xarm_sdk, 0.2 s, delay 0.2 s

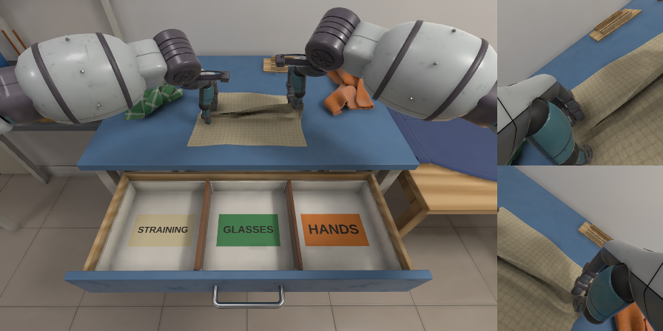R 829 -136 174, 1 0 -100, 100 5 1, 0, tips 21 49 151, 31 65 154, 6 63 153. L 834 119 134, 0 0 -100, -100 7 0, 44, tips 21 -25 153, 30 -90 154, 6 -90 154. Base. Head 0 50. Camera 229 0 598, 64 0 -77, 0 -100 0
right.set_servo_cartesian([829.2, -135.7, 173.5, 179.7, 0.2, 92.8])
right.set_gripper_position(0)
right.move_thumb(21.1, 49.1, 151.0)
right.move_index(30.7, 64.9, 153.6)
right.move_middle(5.7, 62.7, 152.8)
left.set_servo_cartesian([834.5, 119.1, 134.2, 180.0, -0.1, -93.8])
left.set_gripper_position(317)
left.move_thumb(21.0, -25.1, 152.9)
left.move_index(29.9, -90.3, 154.4)
left.move_middle(5.7, -89.5, 154.1)
base.move(0.0, 0.0, 0.0)
head.move(0.0, 50.1)

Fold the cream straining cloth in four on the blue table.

right.set_servo_cartesian([830.1, -135.6, 172.9, 179.7, 0.2, 92.8])
right.move_thumb(23.1, 59.8, 147.1)
right.move_index(29.7, 55.5, 149.7)
right.move_middle(5.9, 61.2, 151.6)
left.set_servo_cartesian([833.6, 119.0, 128.3, 179.7, -0.1, -93.7])
left.set_gripper_position(118)
left.move_thumb(20.9, -40.9, 153.0)
left.move_index(29.8, -77.2, 154.6)
left.move_middle(5.7, -78.3, 154.2)
base.move(0.1, 0.0, 0.0)
head.move(0.0, 50.0)
